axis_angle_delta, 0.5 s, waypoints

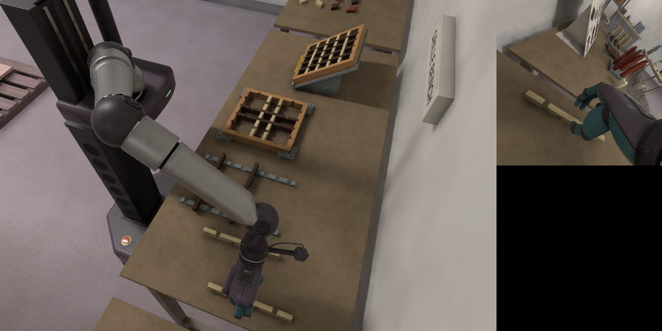R 606 -370 854, 0 0 -100, 0 -100 0, 32, tips 15 23 124, 23 71 125, 7 70 125, -10 40 66, -22 39 59. Base. Camera 680 -572 1697, -21 56 -80, 93 36 0

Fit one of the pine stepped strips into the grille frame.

position: 0.1 0.3 0.0; thumb: 0.0 0.0 0.0; index: 0.0 0.0 0.0; middle: 0.0 -0.1 0.0; ring: 0.0 0.0 0.0; little: 0.0 0.0 0.0
base: 0.0 0.0 0.0
